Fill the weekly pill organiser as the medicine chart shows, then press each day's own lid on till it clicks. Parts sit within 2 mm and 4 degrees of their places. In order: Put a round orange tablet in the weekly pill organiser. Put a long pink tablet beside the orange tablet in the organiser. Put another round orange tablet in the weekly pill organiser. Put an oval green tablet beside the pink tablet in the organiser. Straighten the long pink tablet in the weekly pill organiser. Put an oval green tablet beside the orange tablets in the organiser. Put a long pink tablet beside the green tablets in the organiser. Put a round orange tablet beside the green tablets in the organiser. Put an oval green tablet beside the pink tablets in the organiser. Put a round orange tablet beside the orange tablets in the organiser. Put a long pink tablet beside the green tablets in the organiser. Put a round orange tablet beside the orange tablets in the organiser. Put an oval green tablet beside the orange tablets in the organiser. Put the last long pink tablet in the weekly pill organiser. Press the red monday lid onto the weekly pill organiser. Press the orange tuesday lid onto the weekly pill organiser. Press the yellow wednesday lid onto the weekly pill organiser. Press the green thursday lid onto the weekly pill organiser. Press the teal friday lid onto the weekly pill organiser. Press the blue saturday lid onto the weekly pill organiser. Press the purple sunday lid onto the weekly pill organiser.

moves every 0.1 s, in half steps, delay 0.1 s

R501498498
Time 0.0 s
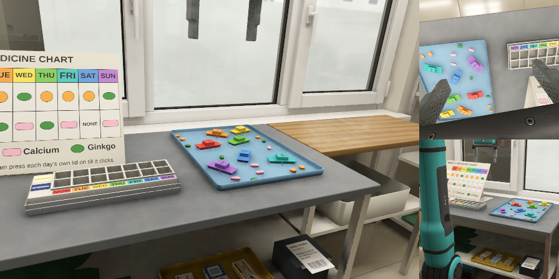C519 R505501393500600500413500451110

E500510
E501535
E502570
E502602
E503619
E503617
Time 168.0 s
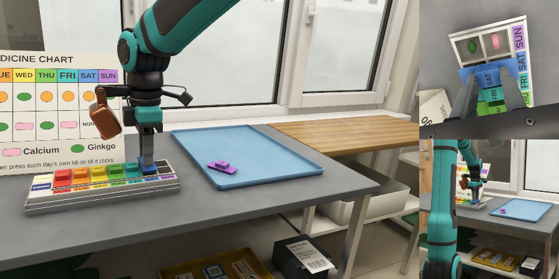C519 R467567403500600500538500407029

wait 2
R500500500
R501506498
R501510498
R501514498
R500518500
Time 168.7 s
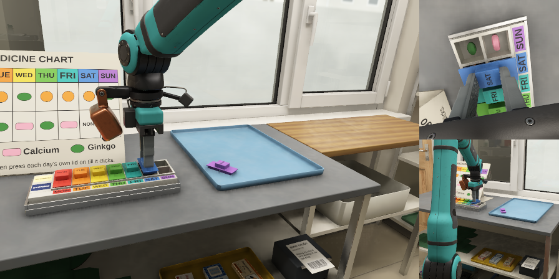C519 R467568403500600500538500407029

R500520500
R501516498
hold
R501506498
R501500498
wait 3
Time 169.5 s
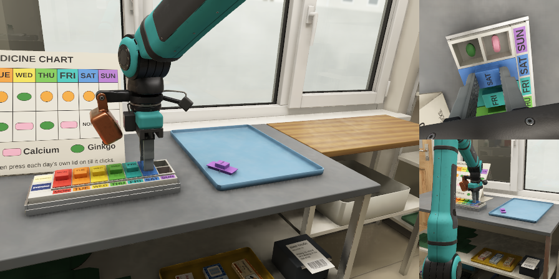C519 R467570403500600500538500407029

R501500498500500500515
hold
hold
R503496499
R504492500
R507476503
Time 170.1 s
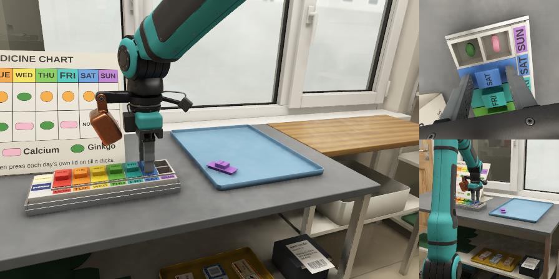C519 R467570403500600500538500408044

R518460508500496500500
R553456524500484500500
R591464542500470500500
R625478559500454500500
R642488569500442500500
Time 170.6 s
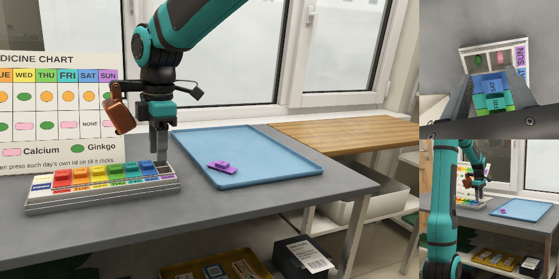C519 R478564408500600500549500413044

R649494570501436498500
R646502570501436498500
R631512560501444498500
R611522552501454499500
R577534536502470499500
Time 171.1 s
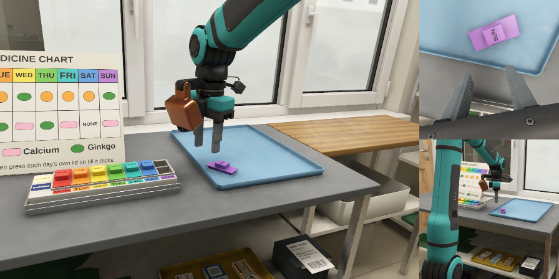C519 R504565421499600500579501439044

R547538522502482499500
R523532508
hold
R504506499
hold
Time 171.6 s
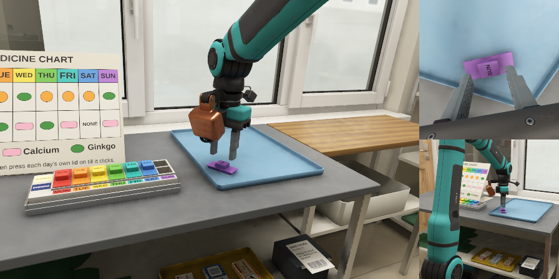C519 R510570424499600500584500445044

hold
R500518500
R500536500
R499542498
R499532498
hold
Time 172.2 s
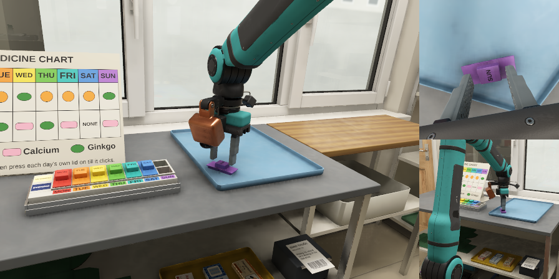C519 R510575424500600500583500445044

R501506497500500500476
hold
hold
hold
R500496500
R500478500
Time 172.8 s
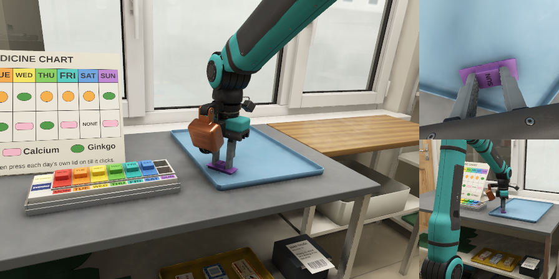C519 R510577424500600500583500445029

R496454498500502500500
R477424487500518500500
R451408473500536500500
R412418453500564500500
R383444439500580500500
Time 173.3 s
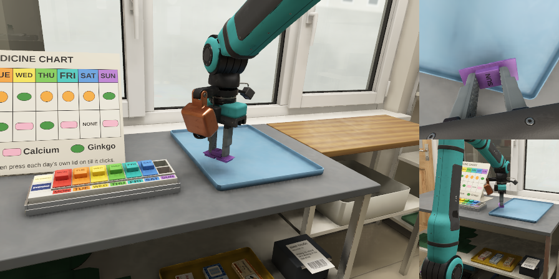C519 R506566422500600500577500436029

R368472431500582500500
R367492431499572502500
R381506437499548502500
R399516447
R431526464
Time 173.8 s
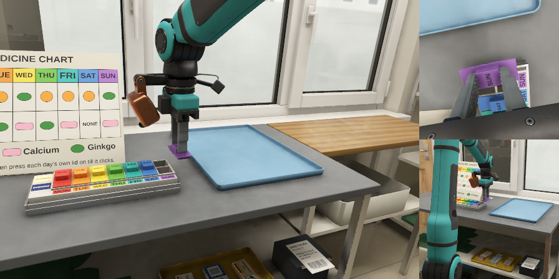C519 R480562409501600500539500408029

R461532479
R484526491
hold
hold
hold
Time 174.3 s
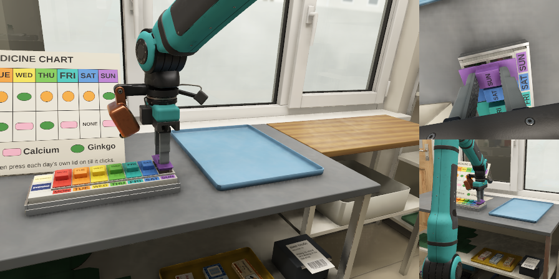C519 R475567407500600500538500408029

hold
R503502499
R503506499
R503510499
R503514499
R501518498
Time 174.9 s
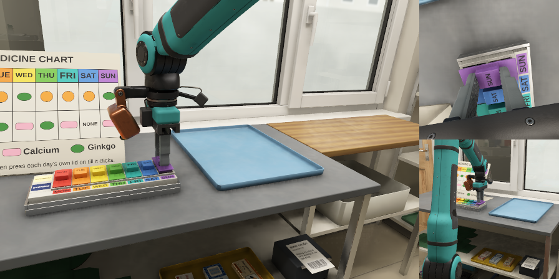C519 R475568407500600500538500408029

R501522498
R501516498
hold
R501508498
R501500498
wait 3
R501500498500500500515
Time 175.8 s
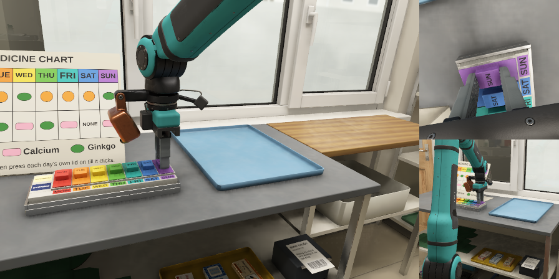C519 R475569407500600500538500408029

hold
hold
hold
R503492499500500500540
R502476501500500500540
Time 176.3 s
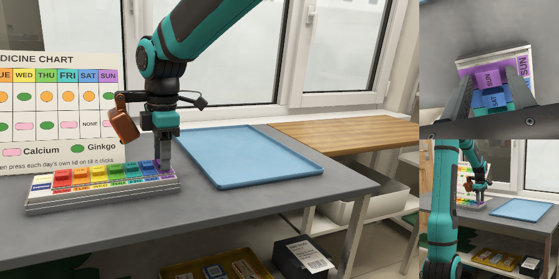C519 R475570406500600500538500408054

R503454499500500500540
R509422489502500501526
R519398475
R537390453
R554398433
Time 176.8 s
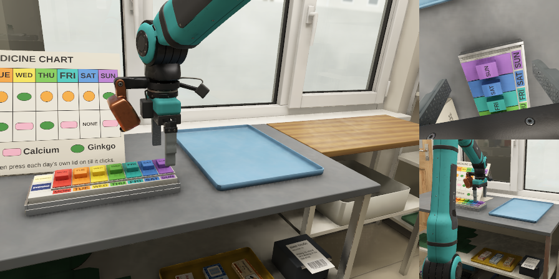C519 R476561405500600500538500408110

R562418424
R561434426
R549452438
R539464453
R524478469
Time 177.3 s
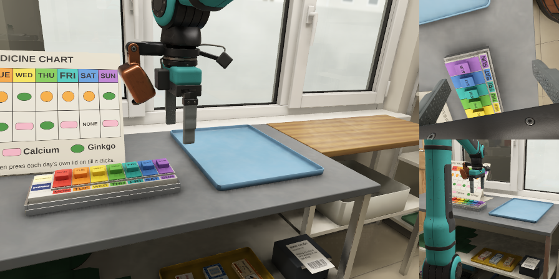C519 R487544392500600501538501408110

hold
hold
hold
hold
R503496499
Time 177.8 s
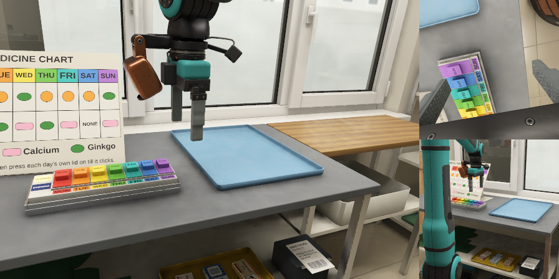C519 R489542389500600501538501408110

hold
hold
hold
hold
hold
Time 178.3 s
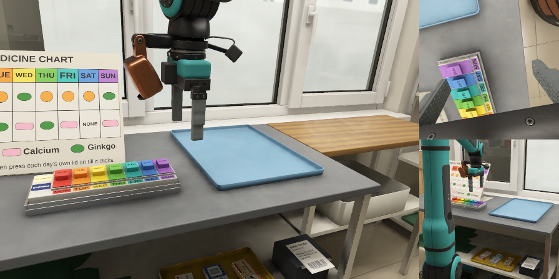C519 R489542389500600501538501408110

done
